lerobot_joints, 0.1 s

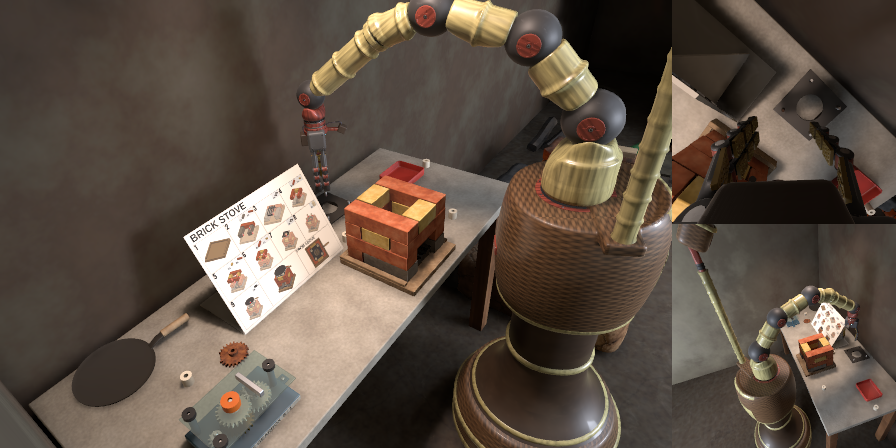R joints 14 42 24 63 0 51 -31, 730 -177 176, -1 1 -100, 27 -96 -1, 82. Torso joints 256. Base. Camera 356 1072 949, 21 -78 -59, -98 -20 -9
{"j1.pos": 14.4, "j2.pos": 41.9, "j3.pos": 24.1, "j4.pos": 62.9, "j5.pos": 0.4, "j6.pos": 51.4, "j7.pos": -30.5, "grip.pos": 62, "t1.pos": 256.3, "forward.pos": 0.0, "left.pos": 0.0, "turn_left.pos": 0.0}

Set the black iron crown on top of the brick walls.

{"j1.pos": 14.3, "j2.pos": 43.6, "j3.pos": 25.1, "j4.pos": 62.6, "j5.pos": 0.4, "j6.pos": 48.5, "j7.pos": -30.8, "grip.pos": 62, "t1.pos": 256.4, "forward.pos": 0.1, "left.pos": 0.0, "turn_left.pos": 0.0}
